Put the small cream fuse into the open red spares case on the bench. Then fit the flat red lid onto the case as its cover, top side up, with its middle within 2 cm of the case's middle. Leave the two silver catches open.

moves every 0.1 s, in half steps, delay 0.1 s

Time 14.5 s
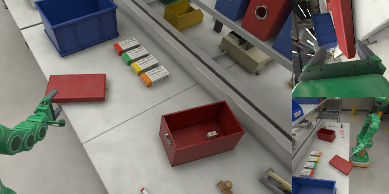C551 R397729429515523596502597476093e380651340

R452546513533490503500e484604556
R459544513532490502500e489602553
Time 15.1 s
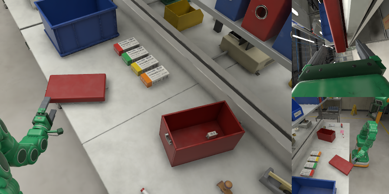C551 R388740432508500600500600500093e375674351

R495500509
R492500519
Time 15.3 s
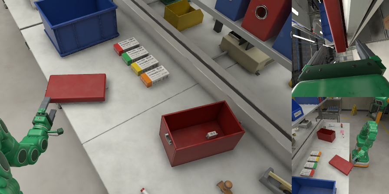C551 R388740433508500600500600500093e375674352

R489498530
R489498537
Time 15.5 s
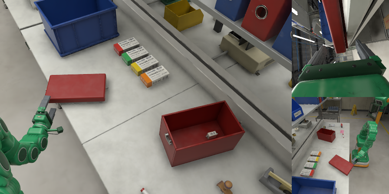C551 R387740435508500600500600500093e375674352

R493498535
R499500527
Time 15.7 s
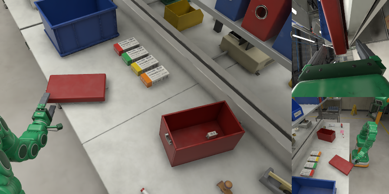C551 R386739440508499600500600501093e375675355

R502502520
R500500513
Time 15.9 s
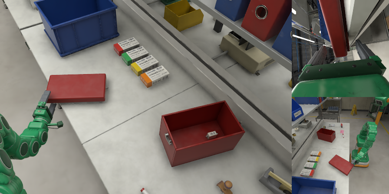C551 R386739442508500600500600500093e375675356

hold
hold
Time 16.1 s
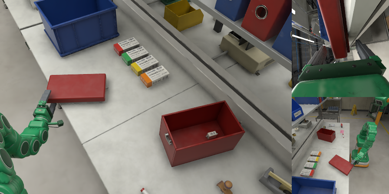C551 R386739443508500600500600500093e375675356

R500500500500500500460
R502500501500500500460
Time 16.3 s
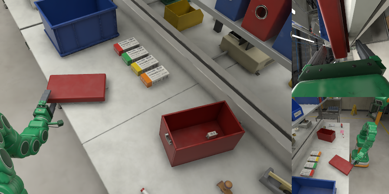C551 R386739443508500600500600500089e375675356

R500500500500500500460
R500500500500500500460
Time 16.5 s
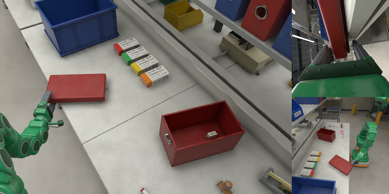C551 R386740443508500600500600500060e375675356

R500500500500500500460
R500498500500500500490
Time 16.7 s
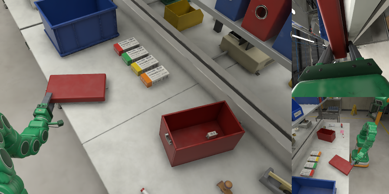C551 R386740443508500600500600500050e375675356

R500498500499500502490
R500498500500500500490
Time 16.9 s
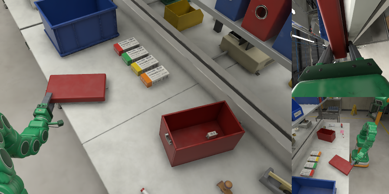C551 R386739443508500600500600500050e375675356

R500500500
hold
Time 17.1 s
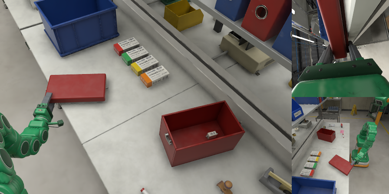C551 R386740443508500600500600500050e375675356

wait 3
R500484500
R501468498
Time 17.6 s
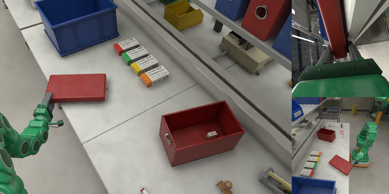C551 R386739443508500600500600500050e376674356

R504444495500500500500
R507428491497498500500
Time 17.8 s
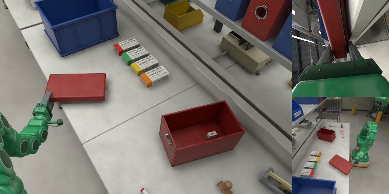C551 R386735443508501600499600499050e376668353

R516428480491496498500
R526432470485496496500
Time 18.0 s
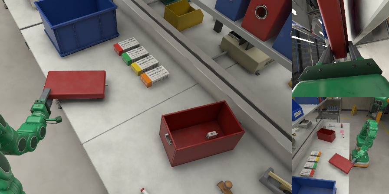C551 R387727441506504600498600496050e379659349

R532434466485496496500
R536430470485492496500
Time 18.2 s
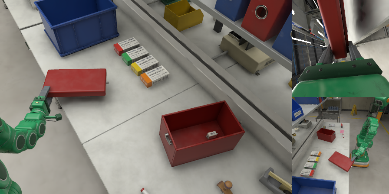C551 R390720437505511599498599489050e383648342

R544434471485490496500
R555432472487490494500
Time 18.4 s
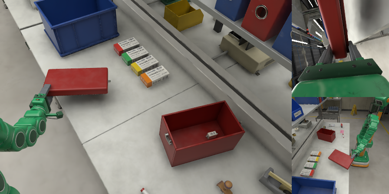C551 R394713434501518598499598482050e389639336

R567428476487486494500
R579426481490482497500
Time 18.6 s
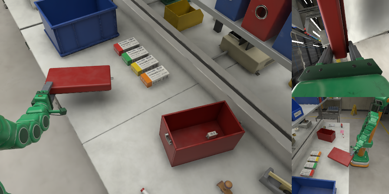C551 R401705431497523597501597477050e400629330

R584432484495482496500e640436471
R586442489500484497500e644452476
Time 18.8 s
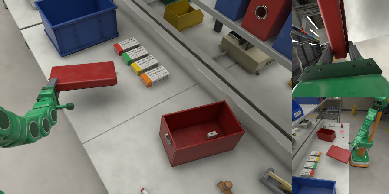C551 R410698429490528596503596473050e416621327

R590448487502484497500
R594454485504484498500
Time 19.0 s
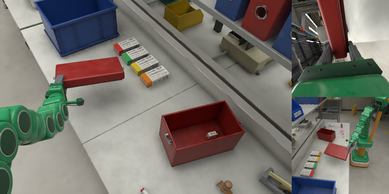C551 R419692428484528595505596472050e433617324

R596462479507486501500
R599468471507488501500
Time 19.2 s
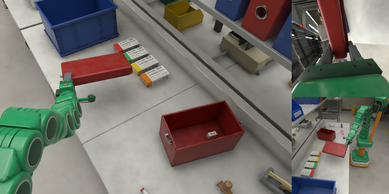C551 R429687426478527594507596474050e450616320

R601472465507490501500
R605472458509492502500e633516434
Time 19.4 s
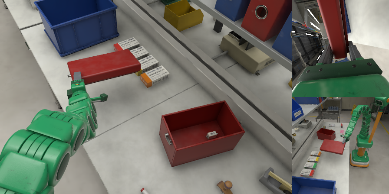C551 R440684422473525593507597476050e466616314

R605476451509494502500e618520428
R607480445509494502500e593514431
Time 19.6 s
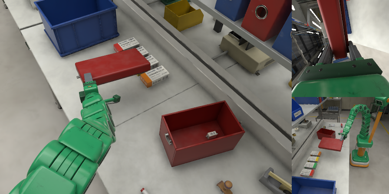C551 R452682417470522593507597479050e480619305

R606484441509496502500e568506436
R602486435509500502500e551500441
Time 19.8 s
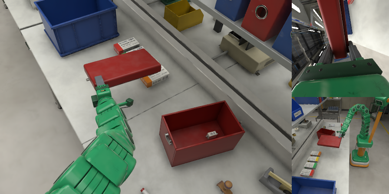C551 R464680411467520592506598481050e488620298

R599490433507502501500e541498445
R599490430507502501500e538498446
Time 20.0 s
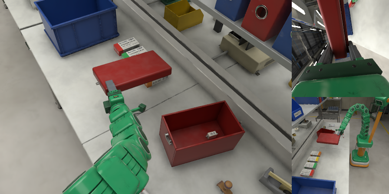C551 R475679403467517593505599484050e492619292

R598492427507504501500
R597496426507506501500
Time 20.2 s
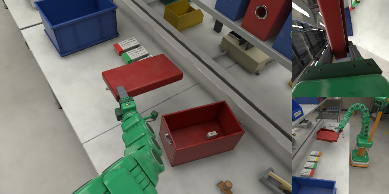C551 R483678397467515593505599485050e494619289

R594498424507506501500
R593500421506508499500e537508440
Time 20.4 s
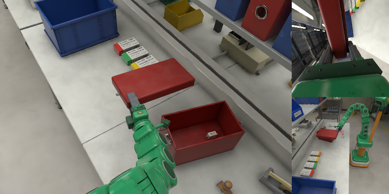C551 R496678387469513594504599488050e500619280

R593502421506510499500e540512437
R593506421506510499500e541514441
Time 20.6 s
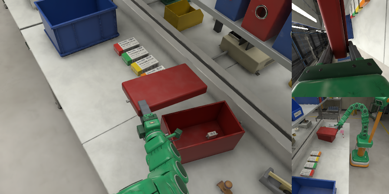C551 R506678377472511595503599489050e504619273

R592514422506510499500e545520446
R592524425504510501500e551528446
